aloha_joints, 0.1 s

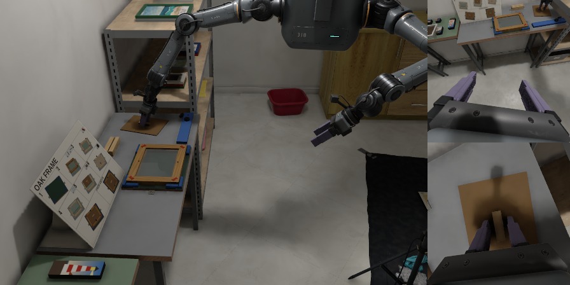R joints 18 82 -93 57 -16 4 -1, 117 -827 10, -3 -34 -94, -99 10 0, 38. L joints 77 40 -92 96 -38 13 -136, 522 17 271, 6 -74 -67, -97 11 -22, 94. Torso joints 607. Base. Camera 1772 -75 1061, -81 -19 -56, -21 98 -2
[1.338, 0.693, -1.610, 1.674, -0.672, 0.235, -2.373, 1.00, 0.311, 1.434, -1.616, 1.003, -0.287, 0.066, -0.011, 0.40, 0.607, 0.000, 0.000, 0.000]

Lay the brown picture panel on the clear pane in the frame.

[1.338, 0.693, -1.610, 1.674, -0.672, 0.235, -2.373, 1.00, 0.311, 1.434, -1.616, 1.004, -0.287, 0.066, -0.011, 0.00, 0.607, 0.000, 0.000, 0.000]
